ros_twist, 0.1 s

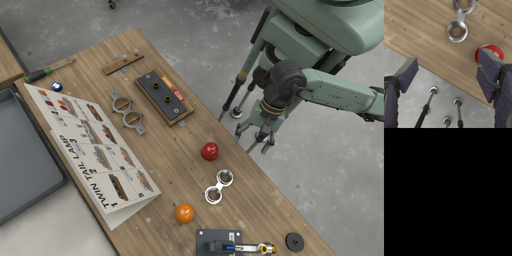R 538 138 1027, 32 18 -93, 42 -91 -3, 80. Camera 917 151 1714, -37 -23 -90, -71 69 11

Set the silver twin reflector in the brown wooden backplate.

twist: {linear: {x: 0.182, y: 0.016, z: -0.128}, angular: {x: 0.22, y: -0.36, z: 1.34}}
gripper: {position: 0.080}
